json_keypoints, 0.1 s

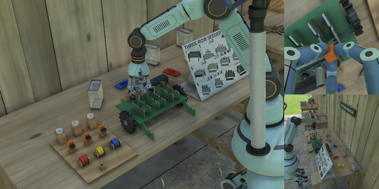R 451 212 182, -1 6 -100, 97 26 1, 14, tips 0 -16 146, 11 7 144, -15 9 146. Base. Camera -376 1295 1054, 50 -67 -55, -82 -58 -4
{"arm": {"points": [451.9, 204.0, 301.4, 434.6, 207.2, 181.4, 467.7, 216.0, 181.8], "thumb": [0.0, -15.7, 145.5], "index": [10.9, 6.6, 144.4], "middle": [-14.7, 8.7, 145.7]}, "base": [0.0, 0.0, 0.000]}

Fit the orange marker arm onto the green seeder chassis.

{"arm": {"points": [462.8, 135.8, 301.4, 452.0, 139.9, 181.6, 471.3, 145.0, 181.7], "thumb": [0.0, -4.1, 139.8], "index": [2.3, 2.7, 140.5], "middle": [-0.8, -3.3, 136.7]}, "base": [0.1, -0.2, 0.000]}
